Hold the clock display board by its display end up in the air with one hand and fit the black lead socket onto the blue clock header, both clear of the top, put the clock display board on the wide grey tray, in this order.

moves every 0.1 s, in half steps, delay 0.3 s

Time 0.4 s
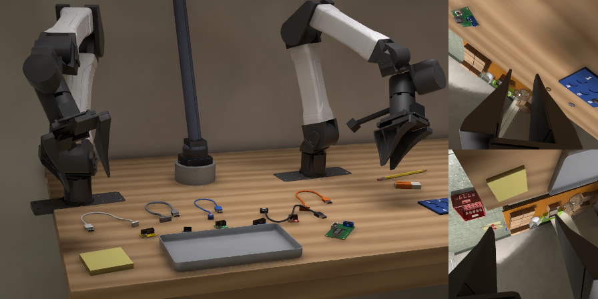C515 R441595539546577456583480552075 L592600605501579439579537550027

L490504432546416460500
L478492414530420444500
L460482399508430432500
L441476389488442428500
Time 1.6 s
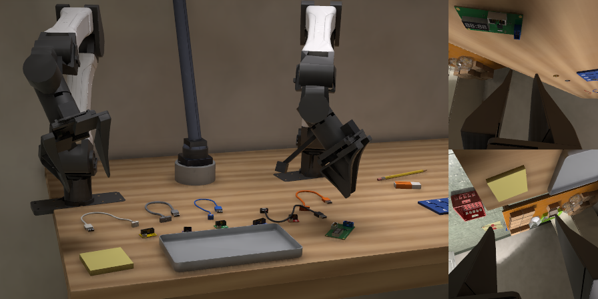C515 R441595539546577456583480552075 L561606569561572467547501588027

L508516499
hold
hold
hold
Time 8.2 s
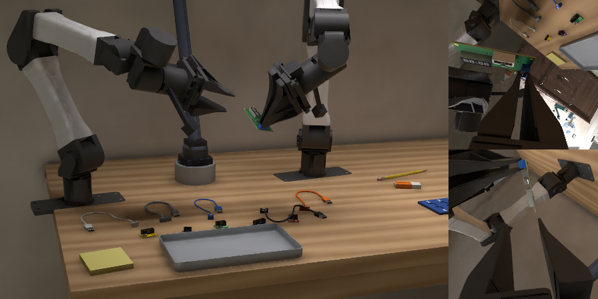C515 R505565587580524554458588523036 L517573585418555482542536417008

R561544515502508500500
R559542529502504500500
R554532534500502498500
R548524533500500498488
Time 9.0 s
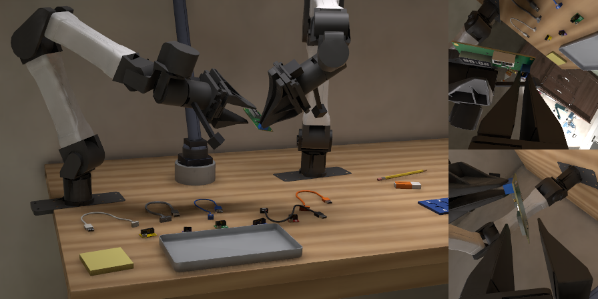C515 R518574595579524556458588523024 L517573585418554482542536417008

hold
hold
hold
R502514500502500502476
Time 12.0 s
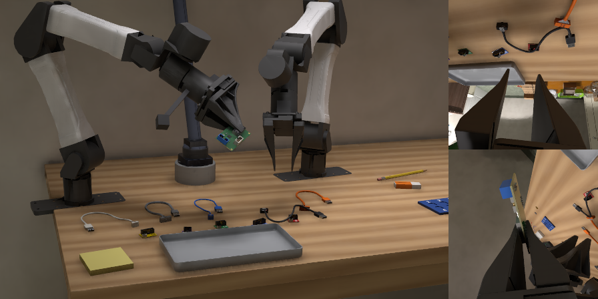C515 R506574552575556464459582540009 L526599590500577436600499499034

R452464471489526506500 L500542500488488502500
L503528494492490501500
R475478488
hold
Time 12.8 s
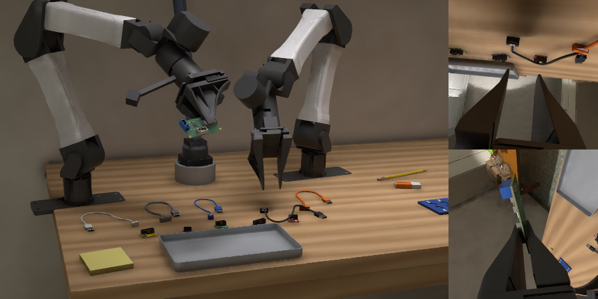C515 R494569543556558441460581542009 L522607591508566425599502512034

L454526453503498521500
L469536465504496515500
L484548482507496509500
L495546495505498505500
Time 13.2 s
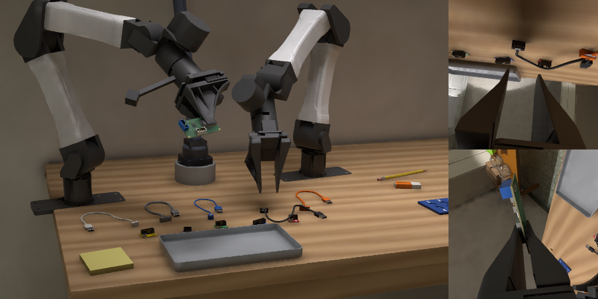C515 R494569543556558441460581542009 L520610588506567426599505513034

L500536500
L501526504
L501520504502498502500
hold
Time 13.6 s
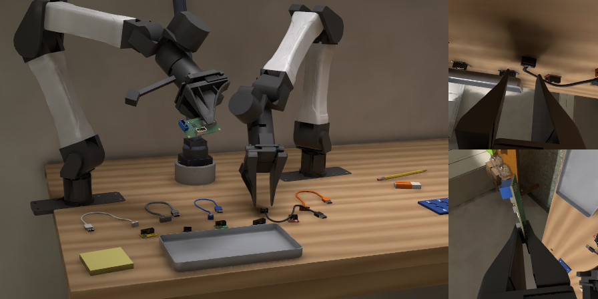C515 R494569543556558441460581542009 L518616585505570428599508515034

hold
hold
hold
L500494498498500498500
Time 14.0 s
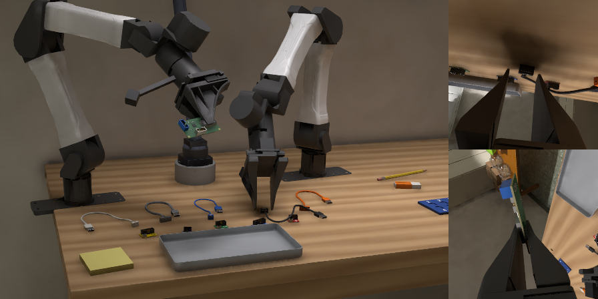C515 R494569543556558441460581542009 L518617586505570428599508515034

L499480496497502493500
L499476496495502493500
L501474496495502493500
hold
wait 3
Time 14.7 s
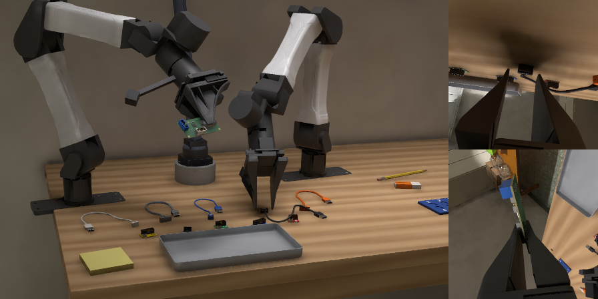C515 R494569543556558441460581542009 L518617586506570428599506514034

hold
L497480493494502499466
hold
hold
hold
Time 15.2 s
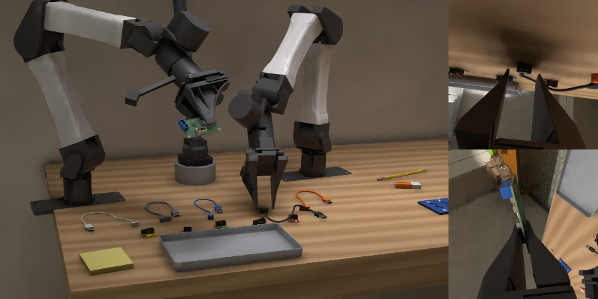C515 R494569543556558441460581542009 L518617586507570428599505514023

L497482493496500499500
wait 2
L507472505505504495500
L516458516514510490500
L514430518521518495500
L506400515525528506500
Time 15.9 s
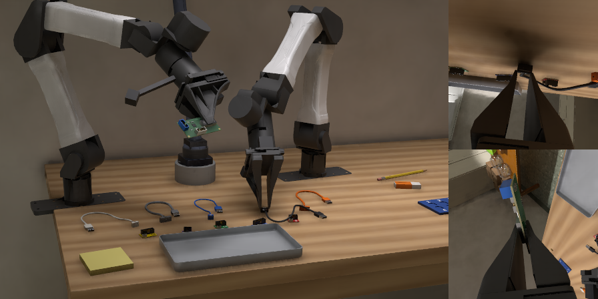C515 R494569543556558441460581542009 L518616586507570429599504513016

L514376504524528514500
L525362497524530518500
L541358494521528519500
L553358497519530521500
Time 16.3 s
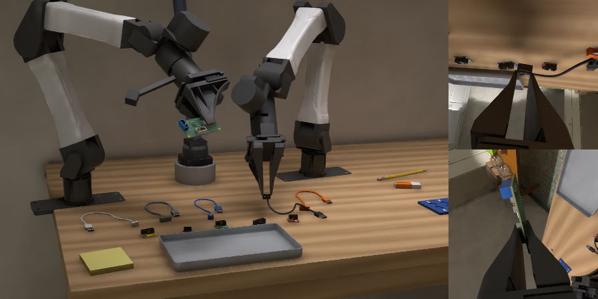C515 R494569543556558441460581542009 L520604585501574433600505507016

L555360510515532524500
R494480497 L552360520510536530500
R504478513499498496500 L532354515503538539500
R518478533499492494500 L510346497493540548500
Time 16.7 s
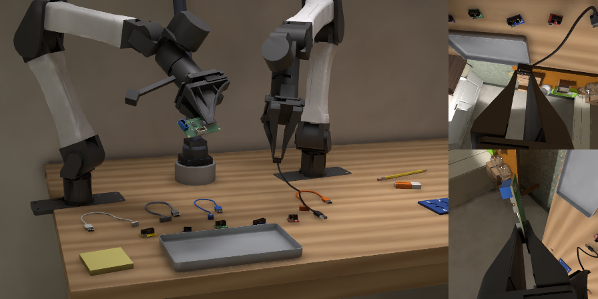C515 R494569543556558441460581542009 L528582579489576435599516501016

R536480558499482494500 L478356456486544555500
R553480580499474494500 L445384417486546557500
R558480599499468494500 L408440398496548556500
R559478611499466494500 L383486400508548554500
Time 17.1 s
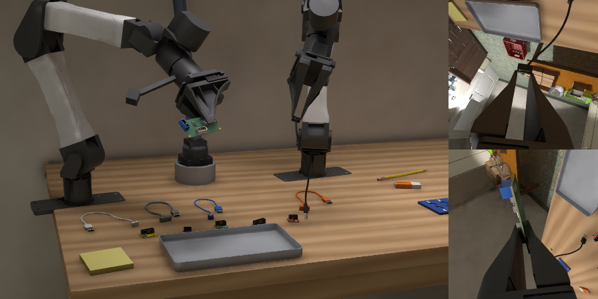C515 R496569546559558444458581540009 L535558575468567433594533488016

R555478613499466494500 L372510419514542546500
R549476610499468494500 L372510445513534536500
R543474595499472492500 L386492490
R535474580499478490500 L407472527498514516500
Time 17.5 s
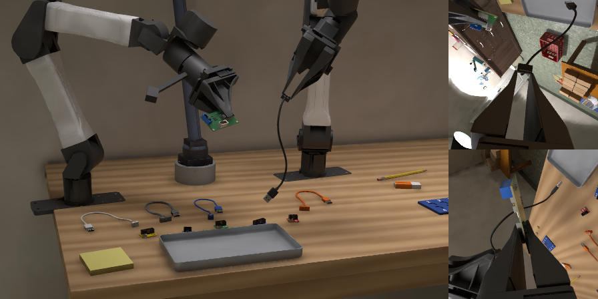C515 R506568565570557458451582530009 L522555559440557444579555471016

R528478559499484490500 L435462543495508509500
R523480540501490492500 L457464544493506507500
R517482523
L492476517
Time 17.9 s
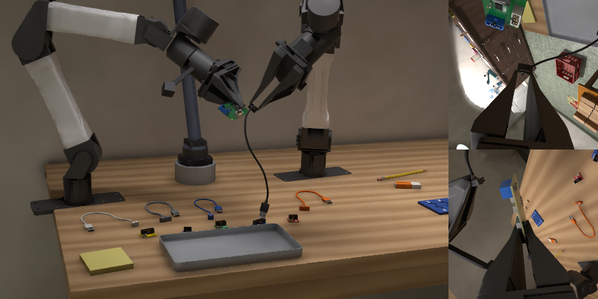C515 R510567577576556468449583524009 L509555560432555452572560466016

hold
hold
hold
hold
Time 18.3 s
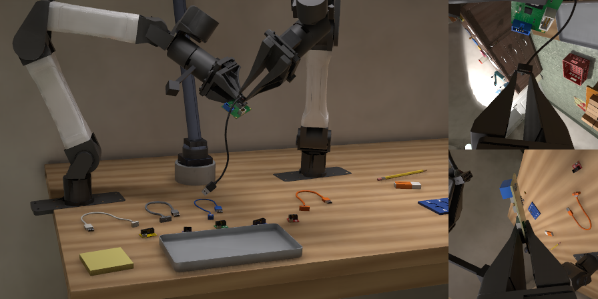C515 R511566579577556470448583522009 L506552563430553452571561464016

hold
hold
hold
hold
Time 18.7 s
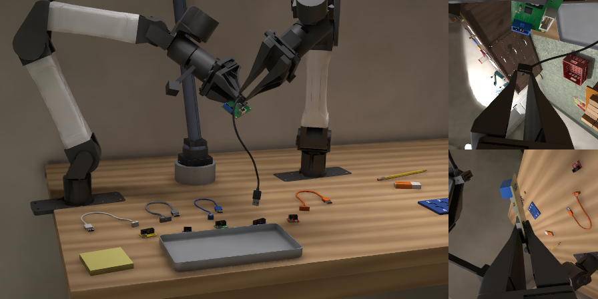C515 R511566579577556470448583522009 L506552563430553452571561464016

hold
hold
hold
hold
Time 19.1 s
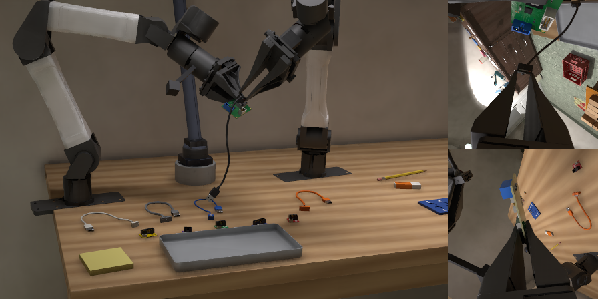C515 R511566579577556470448583522009 L506552563430553452571561464016

hold
hold
hold
hold
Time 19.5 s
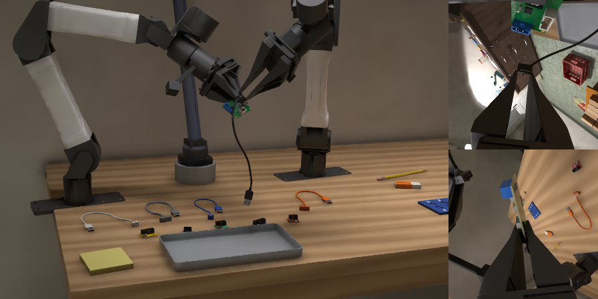C515 R511566579577556470448583522009 L506552563430553452571561464016

hold
hold
hold
hold
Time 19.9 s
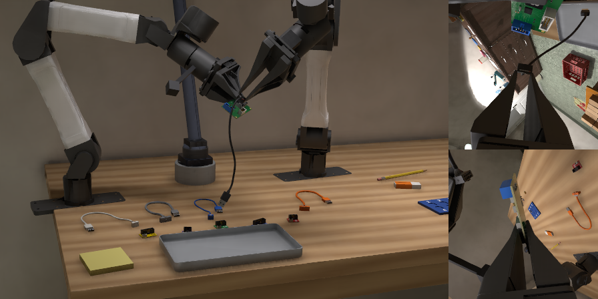C515 R511566579577556470448583522009 L506552563430553452571561464016

hold
hold
hold
hold
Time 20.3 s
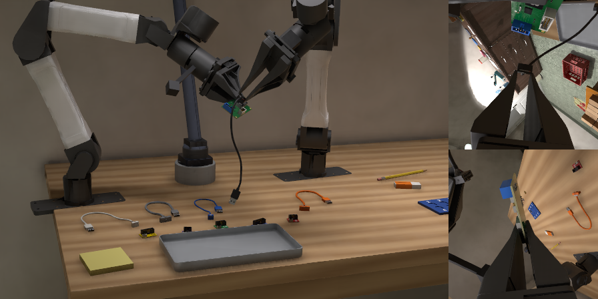C515 R511566580577556470448583522009 L506552563430553452571561464016

hold
hold
hold
hold
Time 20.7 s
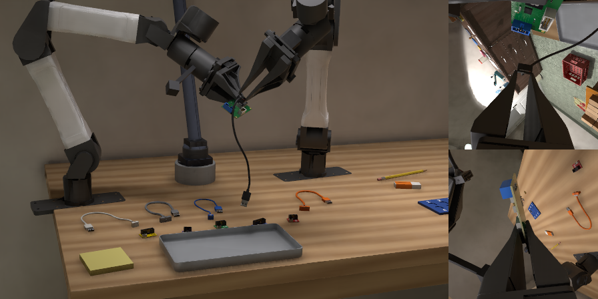C515 R511566580577556470448583522009 L506552563430553452571561464016

hold
hold
hold
hold
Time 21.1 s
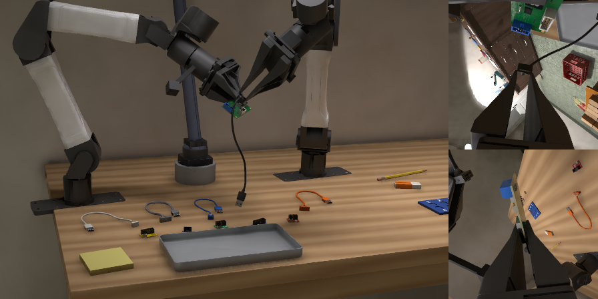C515 R511566580577556470448583522009 L506552563430553452571561464016

hold
hold
hold
hold
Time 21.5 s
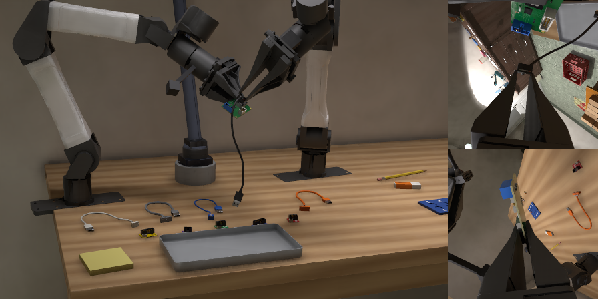C515 R511566580577556470448583522009 L506552563430553452571561464016

hold
hold
hold
hold
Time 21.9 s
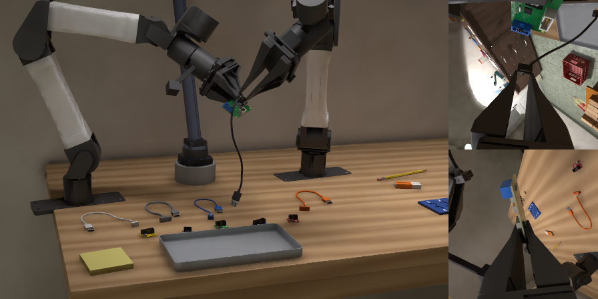C515 R511566580577556470448583522009 L506552563430553452571561464016

hold
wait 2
L498508516501492490500
L496522528505490480500
L488524543505490477500
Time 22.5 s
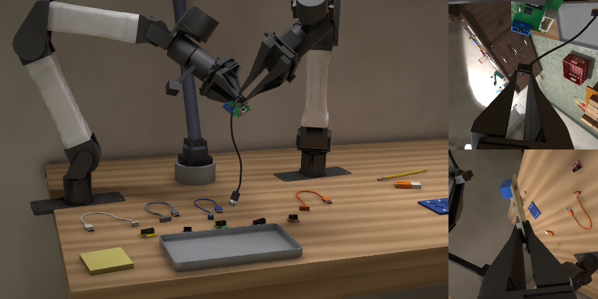C515 R511566580577556470449583522009 L506552564430553452571561464016

L483518550503494478500
L485510546502496484500
L491504537501498490500
L499502524
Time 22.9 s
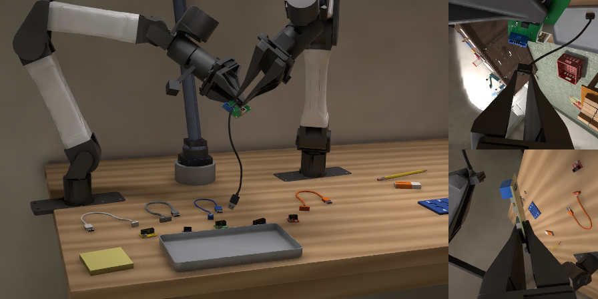C515 R511566580577556470449583522009 L502555568435559452576555466016

hold
hold
hold
L504500513
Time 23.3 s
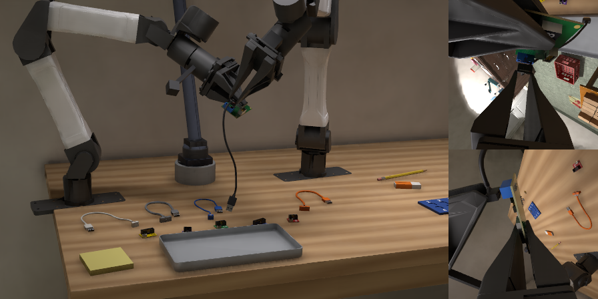C515 R511566580577556470449583522009 L501555570437561452577553465016

L504500513502498498500
hold
hold
hold
